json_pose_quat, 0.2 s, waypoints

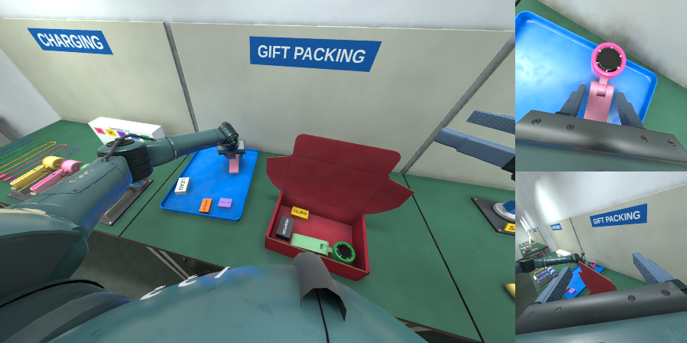R 426 -234 1212, 70 71 -8, 71 -70 -1, 110. L 675 283 845, 48 15 -86, 30 -95 1, 56. Base. Camera 108 21 1353, 69 18 -71, 26 -97 0
{"right": {"position": [0.426, -0.234, 1.212], "rotation": [0.264, -0.680, -0.281, -0.624], "gripper": 0.110}, "left": {"position": [0.675, 0.283, 0.845], "rotation": [0.038, -0.954, -0.149, -0.259], "gripper": 0.056}, "base": [0.000, 0.000, 0.000]}

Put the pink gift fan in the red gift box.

{"right": {"position": [0.425, -0.234, 1.212]}, "left": {"position": [0.679, 0.284, 0.831], "rotation": [0.037, -0.953, -0.147, -0.260], "gripper": 0.054}}
